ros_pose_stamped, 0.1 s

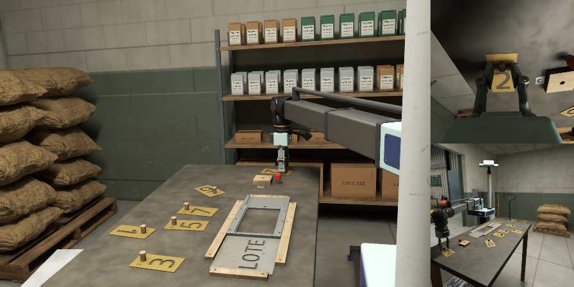R 930 430 24, 0 0 -100, -99 17 0, 34. Camera -523 276 447, 94 27 -22, 26 -96 -6
pose: {position: {x: 0.9296, y: 0.4303, z: 0.0242}, orientation: {x: 0.646, y: -0.764, z: 0.000, w: 0.000}}
gripper: {position: 0.0343}

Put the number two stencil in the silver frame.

pose: {position: {x: 0.9298, y: 0.4301, z: 0.0217}, orientation: {x: 0.645, y: -0.764, z: 0.000, w: 0.000}}
gripper: {position: 0.0338}
